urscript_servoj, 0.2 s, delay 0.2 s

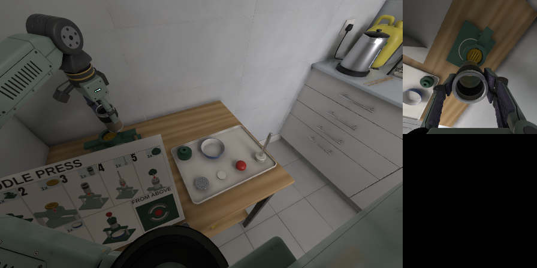R joints -59 105 72 96 77 99 -161, 743 63 230, 13 -2 -99, 87 48 11, 58. Torso joints 605. Base. Head -26 47. Camera 228 -36 575, 61 -31 -73, -45 -90 0
servoj([-1.0211, 1.8285, 1.2533, 1.6832, 1.3431, 1.7323, -2.8045])
rq_move(132)
set_torso([0.605])
set_base([0.000, 0.000, 0.0000])
set_head([-0.4617, 0.8156])

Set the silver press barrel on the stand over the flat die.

servoj([-0.9743, 1.8764, 1.3664, 1.5052, 1.2722, 1.7875, -2.8020])
rq_move(153)
set_head([-0.4588, 0.8146])
